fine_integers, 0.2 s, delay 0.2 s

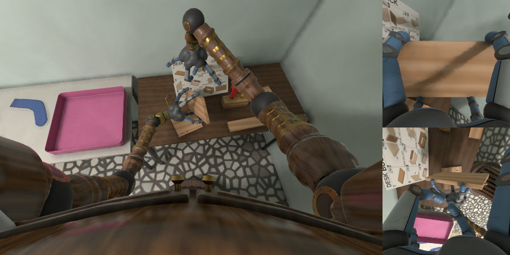R 704 6 425, 0 0 -100, -91 40 0, 16, tips 0 -18 163, 146 0 157, 0 18 163, -146 0 158. L 664 -13 220, 45 -89 -1, -12 -7 99, 195, tips 0 120 171, 117 3 173, -8 -117 172, -115 -9 173. Base. Camera 100 2 1079, 42 1 -91, 2 -100 0
70371,591,42475,17138,-26303,-22,1617,0,-1826,16306,14633,2,15727,44,1751,16329,-14555,2,15757,66350,-1350,21963,15781,2632,4763,19540,0,11950,17123,11686,349,17263,-777,-11678,17250,-11546,-948,17285,0,0,0

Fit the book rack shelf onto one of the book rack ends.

70329,599,42472,17141,-26308,-14,1590,0,-1808,16297,14641,2,15756,32,1788,16254,-14563,2,15748,66182,-1410,22442,16366,-2172,9388,19540,-700,9075,17911,7554,-2400,17962,2426,-7482,17948,-7573,2459,17895,-5,2,0
